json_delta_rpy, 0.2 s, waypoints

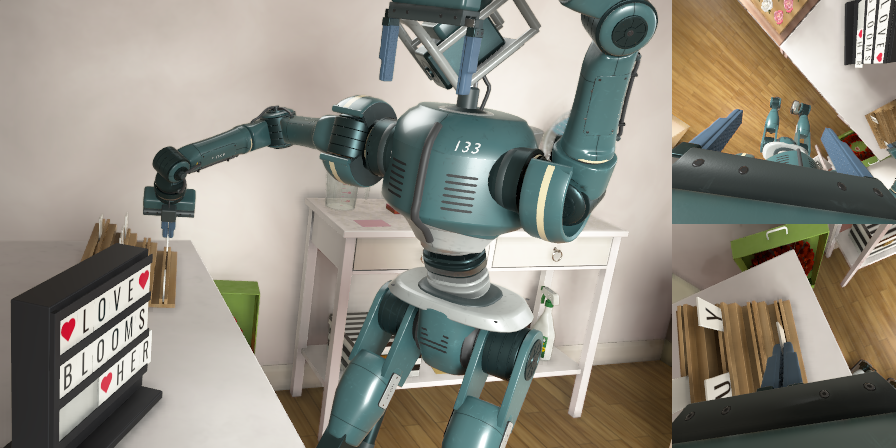R 164 -638 94, -33 -37 -87, -75 67 0, 2. L 399 121 556, 0 0 -100, 0 -100 0, 110. Base. Camera 1288 646 637, -78 -56 -28, -61 79 11

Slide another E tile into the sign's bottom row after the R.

{"right": {"position": {"x": 18.4, "y": 31.7, "z": 34.3}, "rotation": {"roll": 3.9, "pitch": 0.2, "yaw": 6.0}, "grip": 0.00}, "left": {"position": {"x": -0.2, "y": 0.1, "z": 0.2}}, "base": {"forward": -0.1, "left": -0.1, "turn_left": 0.0}}
